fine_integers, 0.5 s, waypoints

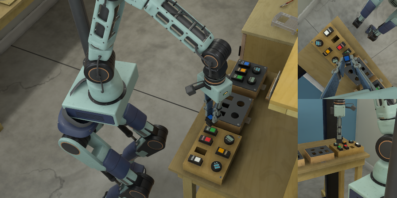R 450 -72 136, 0 0 -100, -80 60 0, 21. Camera 549 -845 1165, -25 59 -77, 96 28 -9
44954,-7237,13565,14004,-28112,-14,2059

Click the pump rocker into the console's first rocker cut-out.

46768,982,13559,26023,-17690,-34,0
